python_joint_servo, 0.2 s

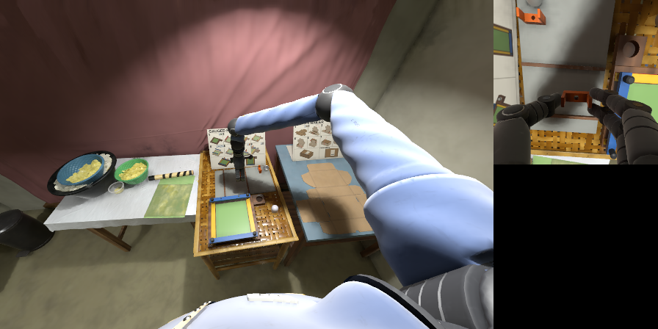R joints 88 19 -117 81 -62 1 -27, 832 -78 126, 1 0 -100, -100 1 -1, 44, tips 0 -34 176, 15 33 178, -15 32 178. Torso joints 872. Base. Camera 139 -18 935, 69 -11 -72, -16 -99 0
arm.servo_j([1.529, 0.337, -2.037, 1.419, -1.088, 0.011, -0.466])
arm.gripper.move(0.044)
arm.move_thumb(0.000, -0.034, 0.176)
arm.move_index(0.015, 0.033, 0.178)
arm.move_middle(-0.015, 0.032, 0.178)
torso.move(0.872)
base.move(0.000, 0.000, 0.000)

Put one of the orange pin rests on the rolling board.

arm.servo_j([1.524, 0.308, -2.027, 1.484, -1.098, -0.018, -0.381])
arm.gripper.move(0.029)
arm.move_thumb(0.000, -0.023, 0.174)
arm.move_index(0.015, 0.024, 0.176)
arm.move_middle(-0.015, 0.024, 0.176)
